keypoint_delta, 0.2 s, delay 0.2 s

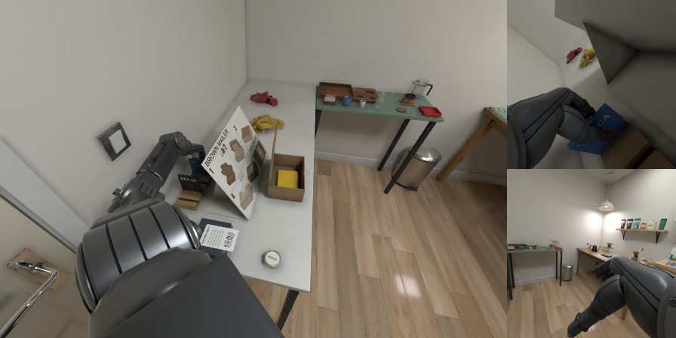R 489 431 -116, -1 72 69, 87 -34 37, 81, tips 13 -10 103, 18 89 104, 3 90 105, -11 90 102, -24 88 86. L -233 592 683, 2 100 4, -34 5 -94, 8, tips 13 -27 105, 18 -48 105, 3 -46 106, -11 -43 103, -23 -44 91. Base. Head 52 43. Camera 696, 0 68 73, 100 0 0

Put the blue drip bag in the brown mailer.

R500500500t500500500i500500500m500500500r500500500l500500500 L500473499502499509497500494t501486496i500506498m500504498r500502499l500501500 E500500
